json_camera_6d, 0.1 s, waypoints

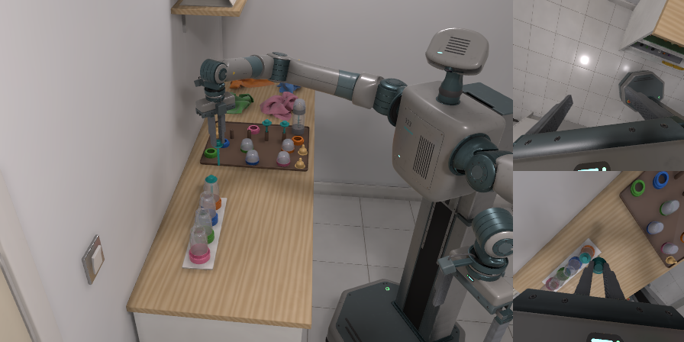R -137 -107 1649, 0 82 57, 81 -33 48, 22. L 428 323 981, -1 82 57, -35 -53 77, 128. Base. Camera 1111, 1 -82 -57
{"right": {"position": [-0.137, -0.107, 1.649], "rotation": [-0.582, -0.464, 0.668, 0.813, -0.333, 0.477], "gripper": 0.022}, "left": {"position": [0.428, 0.323, 0.981], "rotation": [-0.936, 0.195, -0.292, -0.351, -0.534, 0.769], "gripper": 0.128}, "base": [0.000, 0.000, 0.000]}

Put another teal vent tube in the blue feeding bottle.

{"right": {"position": [-0.165, -0.034, 1.550], "rotation": [-0.580, -0.463, 0.670, 0.814, -0.322, 0.483], "gripper": 0.020}, "left": {"position": [0.428, 0.323, 0.981], "rotation": [-0.936, 0.194, -0.293, -0.351, -0.534, 0.769], "gripper": 0.128}, "base": [0.000, 0.000, 0.001]}
